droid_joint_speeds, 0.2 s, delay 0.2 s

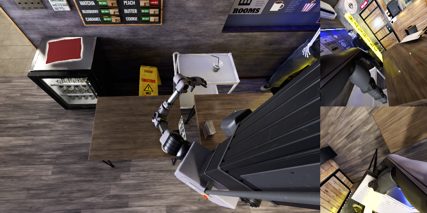R joints 6 22 74 -4 -45 -140, 538 -554 775, 83 -53 -17, -15 9 -98, 0, tips 15 35 124, 21 50 125, 5 50 125, -11 50 122, -29 51 109. L joints 29 36 109 70 -80 -21, 579 301 1084, 26 -26 -93, -66 66 -37, 96, tips 15 13 123, 26 -105 125, 5 -106 126, -16 -107 122, -40 -102 103. Torso joints 450. Base. Camera -201 179 2200, 38 23 -90, 54 -84 2

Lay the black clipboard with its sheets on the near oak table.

[-0.05, 0.23, 0.59, 0.23, -0.54, 0.01, 1.00, 0.006, 0.003, -0.005, 0.000, 0.000, 0.000, 0.000, 0.000, 0.000, 0.000, 0.000, 0.000, 0.000, 0.005, 0.004, 0.00, 0.00, 0.00, 0.00, 0.00, 0.00, 0.00, 0.000, 0.000, 0.000, 0.000, 0.000, 0.000, 0.000, 0.000, 0.000, 0.000, 0.000, 0.000, 0.000, 0.000, 0.000, 0.000, 0.000, 0.000, 0.00]
